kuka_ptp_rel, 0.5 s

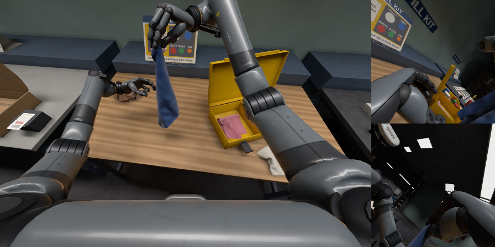R joints 69 14 -10 64 130 -98 -53, 513 83 499, -51 64 -58, -36 45 82, 0, tips 16 40 124, 24 52 125, 6 50 126, -14 43 56. L joints 35 35 -3 64 116 -86 5, 610 183 249, -49 -86 -15, -87 49 -1, 44, tips 17 -16 124, 26 -77 125, 6 -77 125, -13 -40 67. Torso joints 716. Base. Head 0 55. Camera 122 0 660, 57 0 -82, 0 -100 0

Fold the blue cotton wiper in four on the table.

R: PTP_REL {A1 -0.03, A2 0.01, A3 0.01, A4 0.06, A5 0.02, A6 0.00, A7 0.03}
L: PTP_REL {A1 3.45, A2 -1.03, A3 -1.87, A4 -2.47, A5 -1.03, A6 -3.65, A7 -2.21}
L: GRIP(27.5)
L: SET_thumb({thumb_x 0.0, thumb_y -7.1, thumb_z 0.3})
L: SET_index({index_x -1.6, index_y 10.1, index_z 0.2})
L: SET_middle({middle_x 0.0, middle_y 9.3, middle_z 0.7})
